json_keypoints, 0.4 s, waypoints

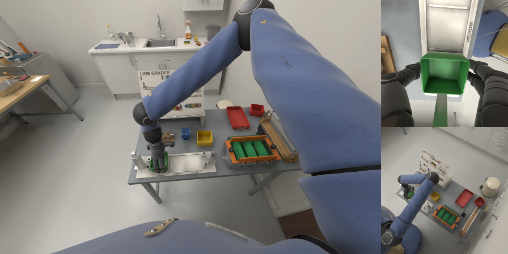R 468 204 77, 1 1 -100, -98 -19 -1, 95, tips 0 -59 177, 15 58 178, -15 58 178. Base. Head 6 48. Camera 136 7 744, 67 7 -74, 10 -100 0
{"arm": {"points": [466.1, 203.6, 196.9, 523.8, 215.2, 77.7, 411.3, 193.8, 76.2], "thumb": [0.0, -58.7, 176.7], "index": [15.2, 58.4, 178.2], "middle": [-15.2, 58.3, 178.3]}, "base": [0.0, 0.0, 0.000], "head": [0.100, 0.830]}

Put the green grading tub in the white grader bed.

{"arm": {"points": [466.7, 202.5, 195.1, 517.2, 212.8, 75.8, 419.2, 194.1, 74.4], "thumb": [0.0, -41.8, 175.7], "index": [15.2, 45.0, 178.1], "middle": [-15.2, 45.2, 178.3]}, "head": [0.099, 0.829]}
